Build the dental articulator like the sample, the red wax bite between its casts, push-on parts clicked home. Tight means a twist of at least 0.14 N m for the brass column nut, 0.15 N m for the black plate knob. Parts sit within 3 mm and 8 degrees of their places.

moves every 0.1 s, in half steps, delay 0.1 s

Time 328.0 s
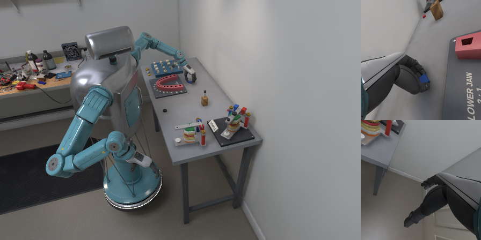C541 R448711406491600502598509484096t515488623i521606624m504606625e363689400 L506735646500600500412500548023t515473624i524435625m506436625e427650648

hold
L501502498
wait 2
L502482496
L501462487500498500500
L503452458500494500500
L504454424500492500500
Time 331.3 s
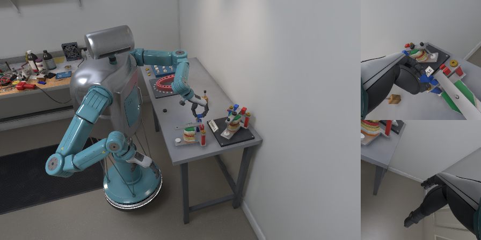C541 R448711406491600502598509484096t515488623i521606624m504606625e363688400 L516700493499600499401499485023t515473624i524435625m507435625e490649563

L501502492501500498500
hold
hold
L500504500
L499506502500502500500
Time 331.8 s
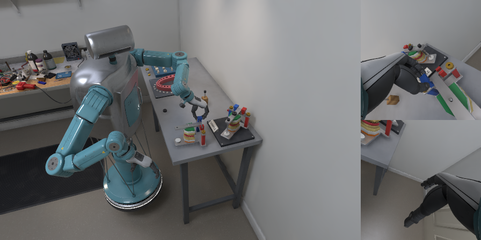C541 R448711407491600502598509484096t515488623i521606624m504606625e363688400 L517701492500600499401500485023t515473624i524435625m507435625e490650562

L499510502500504500500
L500514500
L500514500
L500514500
hold
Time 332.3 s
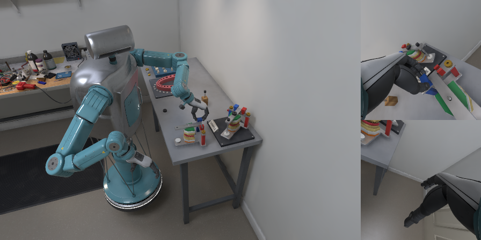C541 R448711407491600502598509484096t515488623i521606624m504606625e363688400 L517704492500600500401500486023t515473624i524435625m507435625e490651562

Lt502485496
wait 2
L500502500t501492498i500503499m500504498
Lt499500500i500501500m500501500
L500500500t500501500i500499500m500499500
Lt500501500i500498500m500498500
Lt500501500i500498500m500498500
hold
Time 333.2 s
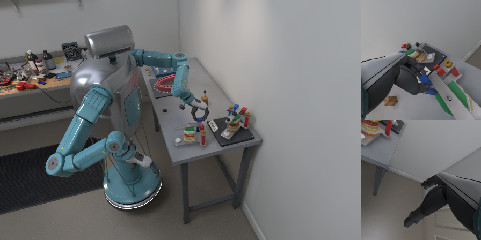C541 R448711407491600502598509484096t515488623i521606624m504606625e363688400 L517704492500600500401500486027t515475624i524433625m507433625e490651562

L500496500
L500490500
L500482500i500499500m500498500
L500480500
Li500499500m500498500
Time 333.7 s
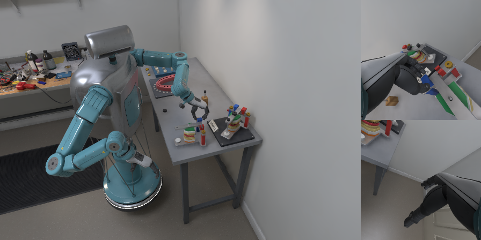C541 R448711407491600502598509484096t515488623i521606624m504606625e363688400 L517701492500600499401500486029t515476624i524432625m507432625e490650562

Li500499500
L502498501
hold
hold
hold
L494502498t500496500i500505500m500505500
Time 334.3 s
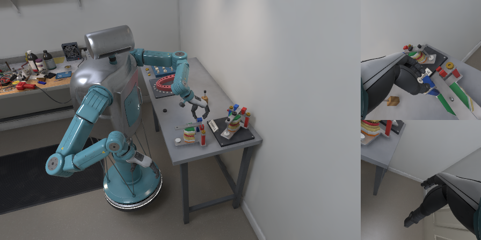C541 R448711407491600502598509484096t515488623i521606624m504606625e363688400 L517700492500600499401500486030t515476624i524431625m507431625e490650562

L491504496
Lt500496500i500505500m500505500
Lt500496500i500505500m500505500
Li500505500m500505500
Lt500497500i500505500m500505500
